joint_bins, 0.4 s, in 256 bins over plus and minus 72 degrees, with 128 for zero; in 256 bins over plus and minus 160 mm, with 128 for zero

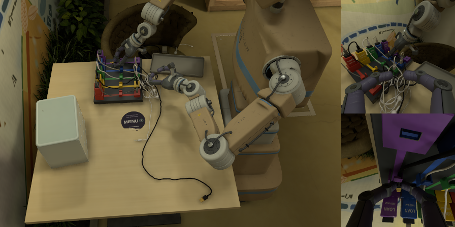R joints 96 13 -120 71 -37 -22 48, 635 -152 40, 66 8 -74, -17 98 -4, 4, tips 0 -9 145, 0 11 145. L joints 64 36 -92 120 5 -38 156, 451 -3 134, 63 -72 -31, -75 -66 0, 18, tips 0 17 130, 0 -17 131. Torso joints 397. Base. Camera 429 899 1124, -3 -57 -82, -100 4 1

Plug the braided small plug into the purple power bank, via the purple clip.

128 128 128 128 128 128 128 0 128 128 128 128 128 128 128 128 128 128 128 128 128 36 128 128 128 128 128 128 128 128 128 128
